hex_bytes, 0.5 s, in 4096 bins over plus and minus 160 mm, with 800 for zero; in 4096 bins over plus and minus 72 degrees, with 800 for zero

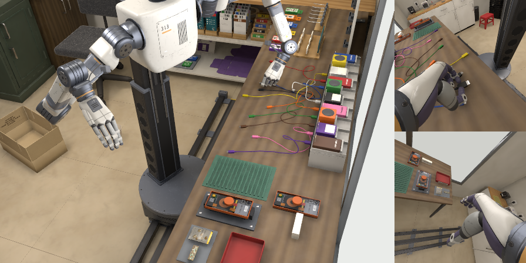R -342 865 983, 0 100 0, 67 0 -74, 96, tips 15 -12 123, 21 106 124, 4 106 125, -13 107 122, -28 104 102. L 261 1225 1717, -30 94 16, 47 0 88, 4, tips 18 -33 107, 18 -59 108, 6 -45 65, -10 -42 58, -22 -41 53. Base. Camera 1237, -4 66 75, 100 6 0

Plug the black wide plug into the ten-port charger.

80080080080080080000080080080080080080080080080080080080080080080084888D8CE800800800FFF800800800800800800800800800800800800800800800800800800
